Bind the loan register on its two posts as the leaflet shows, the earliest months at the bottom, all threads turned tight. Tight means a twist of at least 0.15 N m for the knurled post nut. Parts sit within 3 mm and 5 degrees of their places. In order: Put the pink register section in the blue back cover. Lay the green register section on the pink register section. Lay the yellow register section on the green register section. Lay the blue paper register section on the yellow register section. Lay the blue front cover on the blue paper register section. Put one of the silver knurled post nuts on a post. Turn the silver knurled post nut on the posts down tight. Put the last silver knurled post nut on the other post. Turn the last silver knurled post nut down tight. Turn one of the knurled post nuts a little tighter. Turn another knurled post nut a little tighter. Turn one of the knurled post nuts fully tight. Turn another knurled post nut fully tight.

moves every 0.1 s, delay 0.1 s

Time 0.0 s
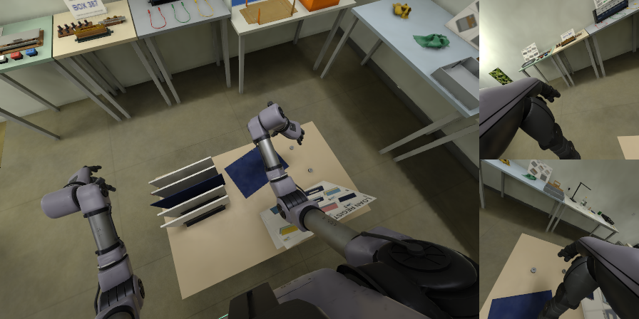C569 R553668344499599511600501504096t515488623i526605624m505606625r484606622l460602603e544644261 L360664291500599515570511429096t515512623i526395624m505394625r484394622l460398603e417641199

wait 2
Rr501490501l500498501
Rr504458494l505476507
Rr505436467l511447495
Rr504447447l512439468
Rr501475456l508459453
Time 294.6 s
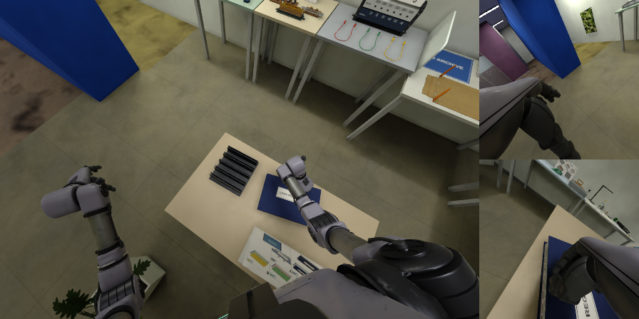C569 R589735302500600500572500430016t515528624i521559626m505560625r488543556l472540550e572651247 L360664292500599515571511430096t515512623i526395624m505394625r484394622l460398603e418642201

R498500500500510501500
hold
R499500500500499500500
hold
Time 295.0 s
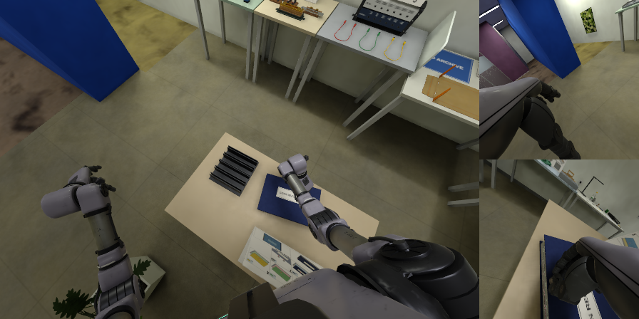C569 R589735302500600500566500425016t515528624i521559626m505560625r488543556l472540550e572651248 L360664292500599515570511430096t515512623i526395624m505394625r484394622l460398603e418642201

hold
hold
hold
R499500500500499500500t504519494i499488496m500491496
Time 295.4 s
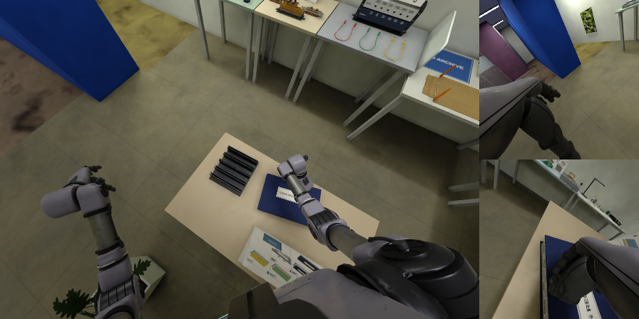C569 R589735302501600500567500426016t516528624i521559626m505560625r488543556l472540550e572651248 L360664292500599515570511430096t515512623i526395624m505394625r484394622l460398603e418642201

Rt501506499i500497499m500497499
R499500500500499500500t500499500i500501500m500501500
R499500500500498500500
R499499500t500499500m500501500
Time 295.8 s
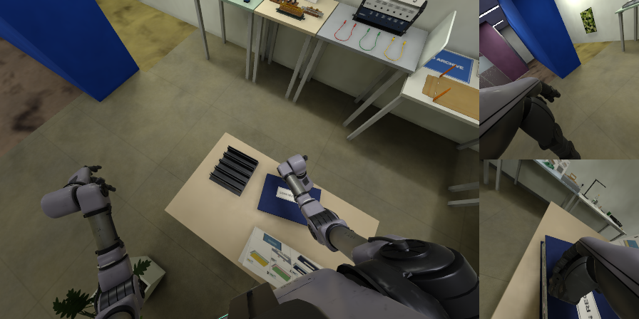C569 R589735302501600500569500428020t515527624i522561626m505562626r488543556l472540550e572651248 L360664292500599515570511430096t515512623i526395624m505394625r484394622l460398603e418642201

R500498500i500500499
R500495500t500497500i500502500m500503500
R500491500t500494499i501509499m500508499r500499503l500499503
R500487501t500491499i501514499m500510499r500499505l501498505
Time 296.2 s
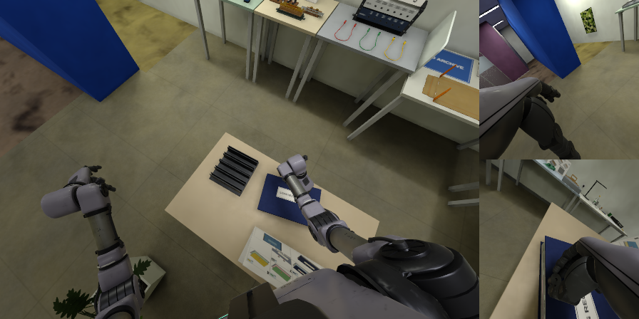C569 R589733302501600500569500428026t515524624i522564626m505565625r488542556l472540551e573651246 L360664292500599515570511430096t515512623i526395624m505394625r484394622l460398603e418642201

R500486501t500491500i501513500m500512500r500499505l501498506
R500491500t500495500r500499506l500498505
Rt500499500i500502500r500499505l500499504
Rt500501500m500501500r500499504l500500503
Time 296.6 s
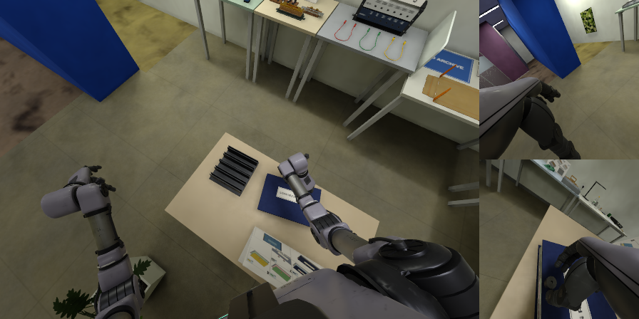C569 R589729302501600500569500428045t515516624i523577626m505576625r489541562l473537557e574651245 L360664292500599515570511430096t515512623i526395624m505394625r484394622l460398603e418642201

Rr500499503
Rt500502500i500499500m500498500
R498500501500496500500t500503500m500499500
R495500502500492500500t500511499i500495500m500495499r500501498l500500499
R491500503500487500500t499502500i500498500m500498500r500501500l500500501
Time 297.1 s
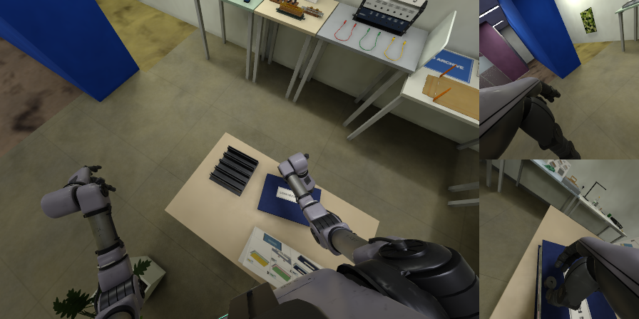C569 R589729302501600500571500429042t516518624i523575625m505575625r489540566l473538559e574651245 L360664292500599515570511430096t515512623i526395624m505394625r484394622l460398603e418642201

R489500504500484500500t500507499i500496500m500495499r500500499l500500499
R488500504500482500500t500496501i500501501m500501501r500500501l500500501
R487500504500482500500i500501500
R487500503500481500500r500500501
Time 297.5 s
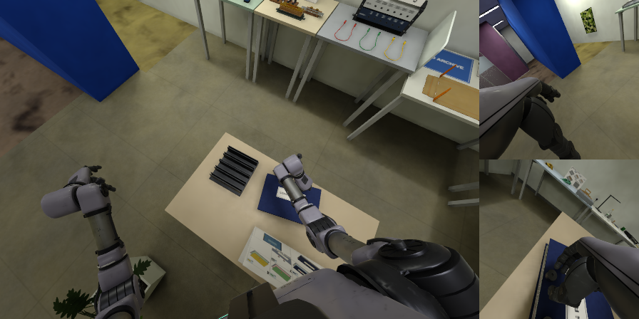C569 R585729304500600500584500446032t515524624i523572625m505571625r489540565l473538559e570652242 L360664292500599515570511430096t515512623i526395624m505394625r484394622l460398603e418642201

R487501503501481500500
R487501504501481500500
R487500505500481500500
R488500505500482500500
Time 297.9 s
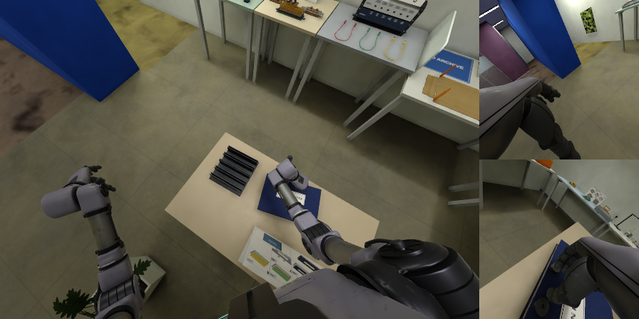C569 R579729305500600500596500471038t515520625i523573625m505574626r489540566l473538560e565653237 L360664292500599515570511430096t515512623i526395624m505394625r484394622l460398603e418642201

R488500504500482500500
R487500503501482500500
R487500503501482500500
R490500503500484500500
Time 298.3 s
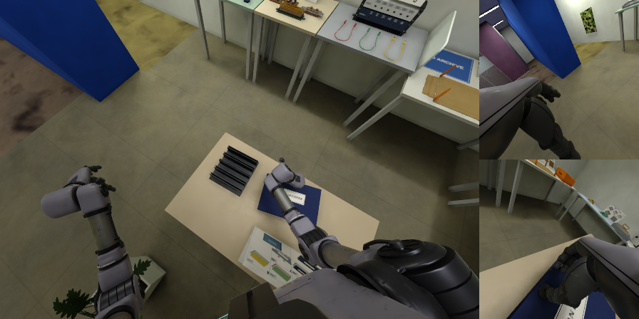C569 R573729307500600500600500500038t515520625i523573625m505574626r489540566l473538560e562653231 L360664292500599515570511430096t515512623i526395624m505394625r484394622l460398603e418642201

R492501503500487501500
R494504503500491501500
R496506501500495500500
R498504501501497500500
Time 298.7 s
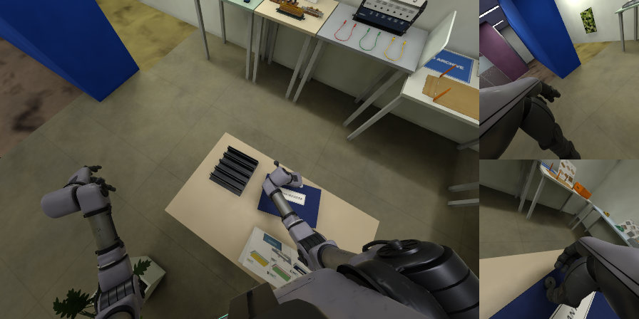C569 R570730308500600500599500517038t515520625i523573625m505574626r489540566l473538560e561653229 L360664292500599515570511430096t515512623i526395624m505394625r484394622l460398603e418642201

R499502500501499500500
hold
R500500500
R500501501t500503500i500499500m500497500
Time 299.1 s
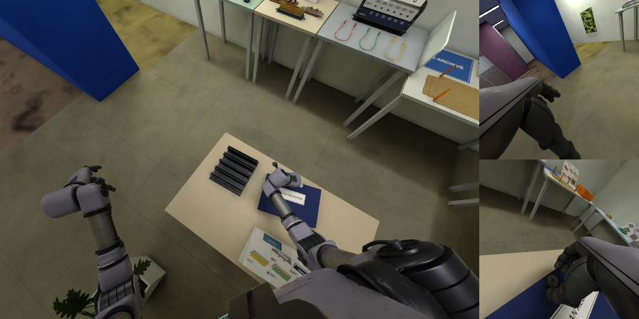C569 R570731308500600500598500518038t515520625i523573625m505574626r489540566l473538560e561653229 L360664292500599515570511430096t515512623i526395624m505394625r484394622l460398603e418642201

R501505500t500506500i500496500m500494500
R501510500
R500511499500501500500t500505500i500496501m500494500
R500507500t500505500i500496500m500494500
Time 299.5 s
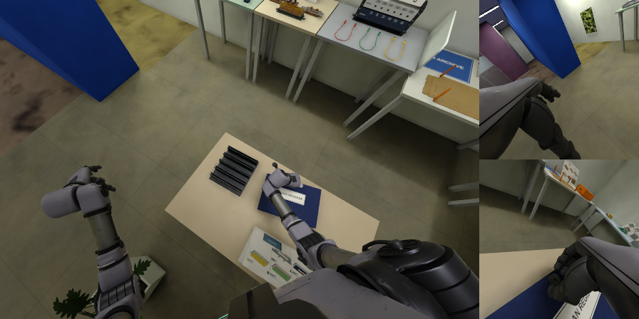C569 R570734308500600500598500518029t515526625i523570625m505568626r489540566l473538560e561653230 L360664292500599515570511430096t515512623i526395624m505394625r484394622l460398603e418642201

R500503500t500505500i500495500m500494500
R500501500500501500500t499500500i499494500m500494500
Rt500499500i500495500m500494500
R501501500i499495500m500499500
